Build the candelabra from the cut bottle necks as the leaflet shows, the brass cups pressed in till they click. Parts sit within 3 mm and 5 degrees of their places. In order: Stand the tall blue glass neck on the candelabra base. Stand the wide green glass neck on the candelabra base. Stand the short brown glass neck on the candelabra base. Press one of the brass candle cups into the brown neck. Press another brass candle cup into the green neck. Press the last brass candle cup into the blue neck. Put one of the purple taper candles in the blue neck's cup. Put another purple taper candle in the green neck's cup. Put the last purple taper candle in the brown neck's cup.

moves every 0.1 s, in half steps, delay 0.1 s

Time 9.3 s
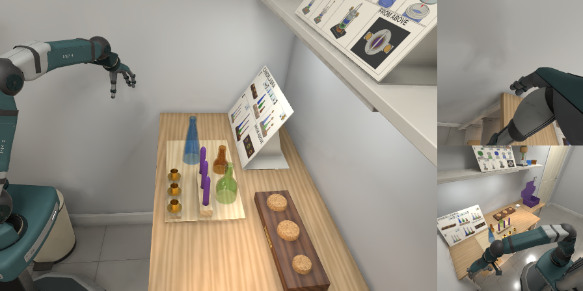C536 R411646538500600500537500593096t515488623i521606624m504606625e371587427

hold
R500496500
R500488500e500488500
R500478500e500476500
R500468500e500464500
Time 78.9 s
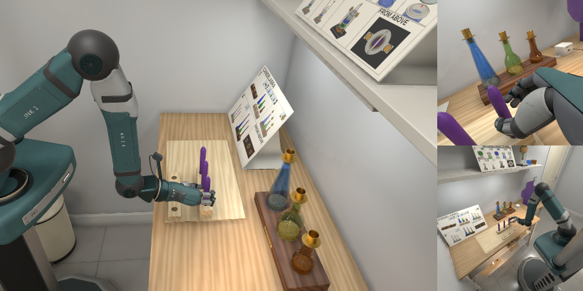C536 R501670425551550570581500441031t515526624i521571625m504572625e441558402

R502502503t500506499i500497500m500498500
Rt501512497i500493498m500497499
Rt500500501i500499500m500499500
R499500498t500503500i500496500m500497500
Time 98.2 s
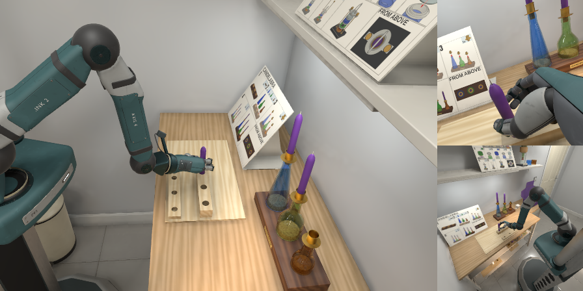C536 R496670462531550581594500465030t515525624i521569625m504569626e436561419

Rt500505500i500495500m500495500
Rm500495500
Rt500504500i500495500m500494500
Rt500501500i500499500m500499500
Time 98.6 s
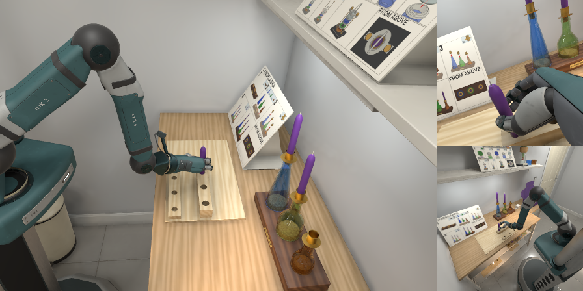C536 R496670462531550581594500465018t515530625i521563625m504563626e436561419

Rt501509497i500495498m500497498
Rt502518494i499491497m500495497
Rt502523491i499487495m501493496
Rt502521492m501493497
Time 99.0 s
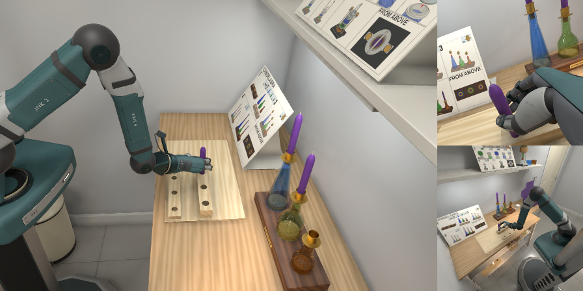C536 R496670462531550581594500465015t515532624i521562625m504562625e436561419

Ri499486495m501492497
Rt502520493
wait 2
R500480500
R500458500
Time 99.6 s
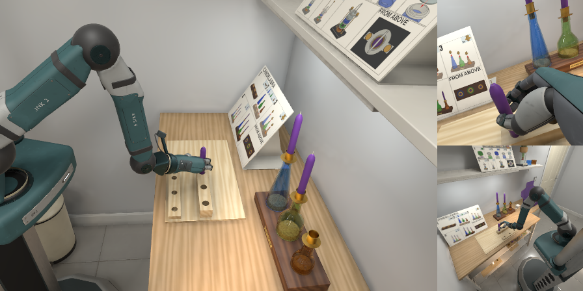C536 R496670462531550581594500465014t515533624i521562625m504562625e436561419

R500442500
R501438497
R508438490500502500500
R517440478500506500500
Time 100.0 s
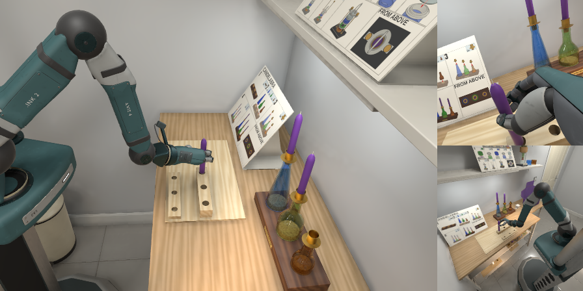C536 R497658462531550581593500464014t515533624i521562625m504562625e427550414

R536444456500510500500
R552450436500516500500
R563458424500518500500
R565464420500520500500
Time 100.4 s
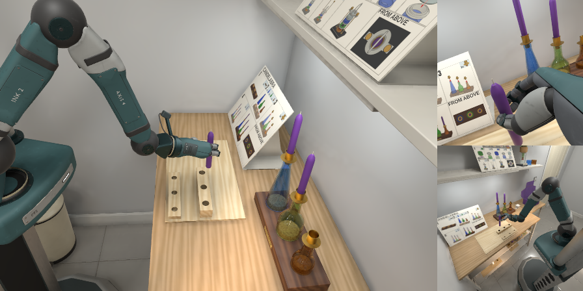C536 R505647452538550578590501456014t515533624i521562625m504562625e423544406

R566466418500520500500
R567466415499520498500
R567466415499520498500
R567466415500518500500
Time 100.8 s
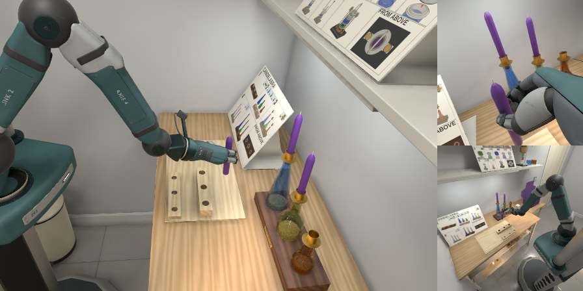C536 R519640435548550572583500444014t515533624i521562625m504562625e423542399

R567466415500518500500
R566466413500518500500
R566468413500518500500
R567468412500516500500
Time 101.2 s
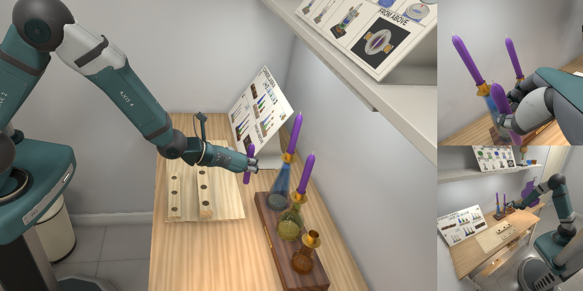C536 R533633418557550565575501434014t515533624i521562625m504562625e424542393

R567470412499516498500
R567470412499516498500
R567470415500514500500
R567470415500514500500
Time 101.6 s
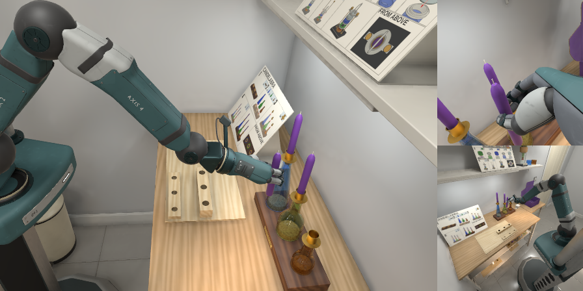C536 R548627401564550559567500426014t515533624i521562625m504562625e428545388

R566470413500514500500
R566472413500514500500
R562478418499512498500
R554490428499510498500
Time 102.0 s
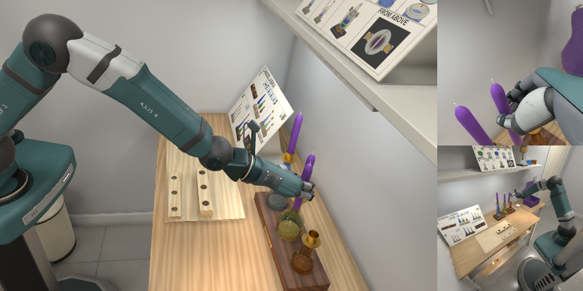C536 R562621384569550552560501420014t515533624i521562625m504562625e434550383

R538508447
R520520468500504500500
R507518486
hold
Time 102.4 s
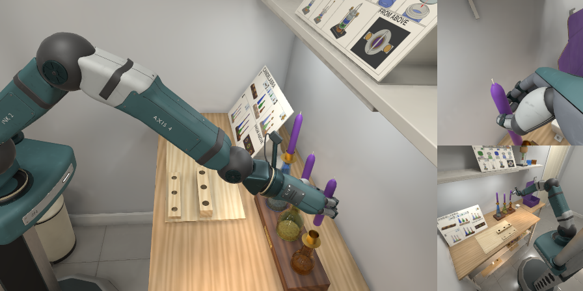C536 R569622375571550549557500418014t515533624i521562625m504562625e438554381

hold
hold
hold
R499514498497498502500
R499530498492496505500
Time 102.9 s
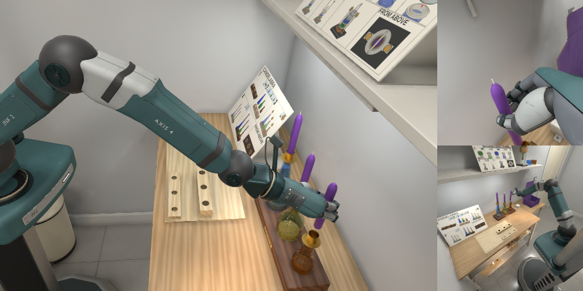C536 R569623375571550549557500418014t515533624i521562625m504562625e438555380

R499540498
R499540498
R497538499
R500534500
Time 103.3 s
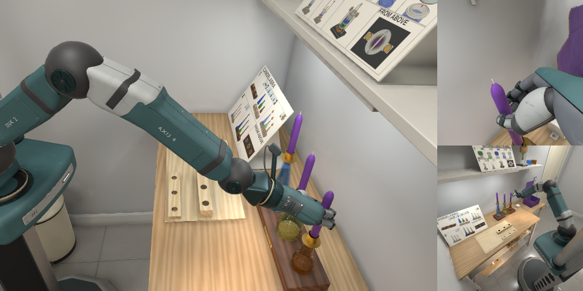C536 R569631374569554548558498418014t515533624i521562625m504562625e441557380

R500520500
Rt501520493i500486495m500492497
hold
hold
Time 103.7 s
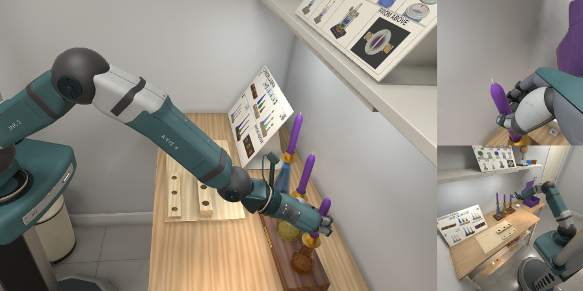C536 R569635374569554548558498418014t515533624i521561625m504562625e443559380

R500500500t500515495i499490497m500494498
Rt500505498i499497499m500498499
Rt500499500i500501500m500501500
Rt500497500i500503500m500503500
Rt500496500i500505500m500505500
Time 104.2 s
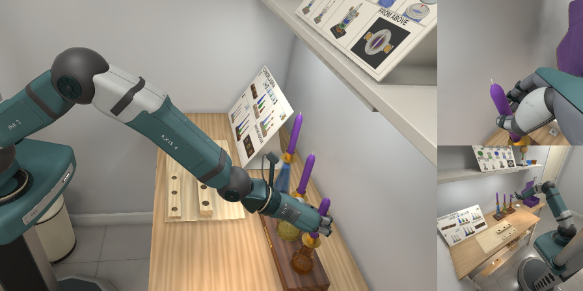C536 R569635374569554548558499418018t515530624i521563625m504563625e443559380

Rt500494500i500506500m500506500
Rt500496500i500504500
Rm500502500
R499500498t500494500i500505500m500505500
